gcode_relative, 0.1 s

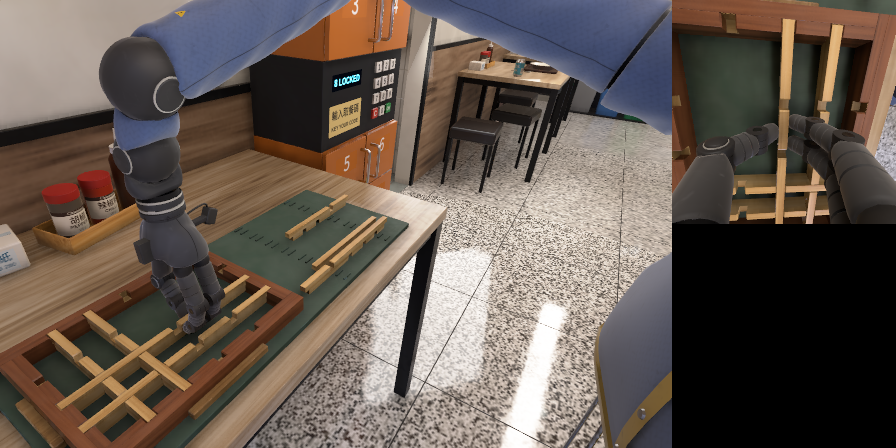R 734 29 44, -8 0 -100, -98 17 8, 10, tips 0 -18 176, 15 14 178, -15 15 178. Base. Camera 344 367 489, 34 -79 -50, -91 -42 4

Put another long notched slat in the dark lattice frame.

G91 G1 X0.1 Y0.1 Z3.9 A0.0 B0.0 C0.0 S17.7
M100 (thumb) 0.0 -2.7 0.1
M100 (index) 0.0 3.3 0.1
M100 (middle) 0.0 2.8 0.1
